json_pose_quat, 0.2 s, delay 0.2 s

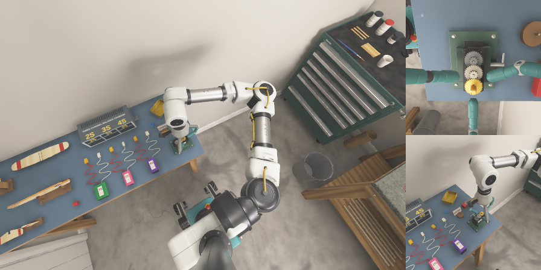R 441 -104 36, 0 0 -100, 83 -55 0, 43, tips 0 -28 167, 24 14 167, -25 14 167. Camera 135 -36 891, 31 -18 -93, -51 -86 0
{"arm": {"position": [0.441, -0.104, 0.036], "rotation": [0.001, 0.881, 0.473, 0.000], "gripper": 0.043, "thumb": [0.000, -0.028, 0.167], "index": [0.024, 0.014, 0.167], "middle": [-0.025, 0.014, 0.167]}}

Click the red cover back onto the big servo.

{"arm": {"position": [0.441, -0.105, 0.042], "gripper": 0.047, "thumb": [0.000, -0.029, 0.167], "index": [0.026, 0.015, 0.167], "middle": [-0.027, 0.015, 0.167]}}
